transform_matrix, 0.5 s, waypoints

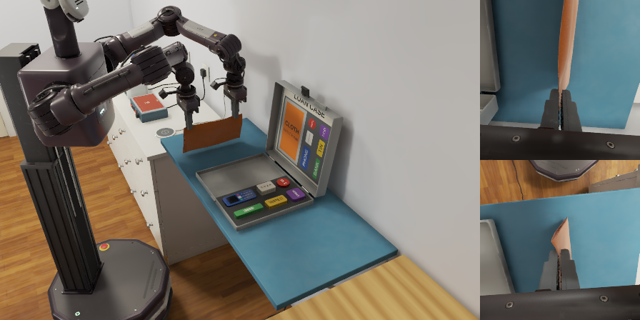R 387 148 954, 0 -1 -100, -46 89 -1, 2. L 560 237 955, 0 -1 -100, -46 89 -1, 2. Base. Camera 599 -1210 1700, -1 83 -55, 100 1 0
right matrix: -0.887 -0.461 0.002 0.387 -0.461 0.887 -0.006 0.148 0.001 -0.006 -1.000 0.954; gripper: 0.002
left matrix: -0.888 -0.460 0.005 0.560 -0.460 0.888 -0.006 0.237 -0.001 -0.007 -1.000 0.955; gripper: 0.002
base: 0.000 0.000 0.000

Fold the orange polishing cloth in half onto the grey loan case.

right matrix: -0.888 -0.460 -0.004 0.390 -0.460 0.888 0.001 0.141 0.003 0.003 -1.000 0.954; gripper: 0.005
left matrix: -0.888 -0.460 -0.003 0.563 -0.460 0.888 -0.005 0.231 0.005 -0.003 -1.000 0.955; gripper: 0.005
base: 0.059 -0.094 0.015
